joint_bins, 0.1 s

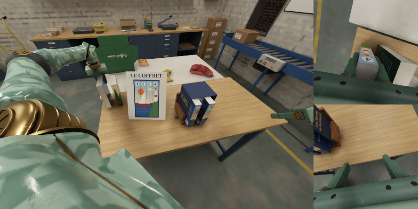R joints 86 31 -80 62 -101 69 -48, 669 -161 232, 37 48 -79, 80 -59 1, 80. L joints 114 87 -123 59 -110 85 5, 342 741 161, 8 11 -99, 85 -53 0, 34. Torso joints 403. Base. Head 41 46. Camera 108 54 581, 53 45 -72, 65 -76 0

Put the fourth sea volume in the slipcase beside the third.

128 127 128 127 128 128 128 185 135 138 139 145 109 153 105 55 128 128 128 128 128 128
